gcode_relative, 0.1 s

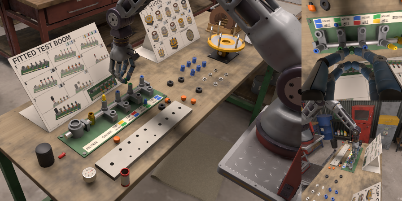R 861 21 932, -1 1 -100, 5 100 1, 8, tips 18 -11 146, 18 12 146, -18 6 144, -18 -7 145. Base. Camera 162 734 1576, 48 -63 -61, -78 -63 3

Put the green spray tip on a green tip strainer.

G91 G1 X1.9 Y-9.6 Z-1.6 A-0.2 B0.0 C0.9 S0.0
M100 (index) 0.0 1.1 0.1
M100 (middle) 0.0 1.1 0.1
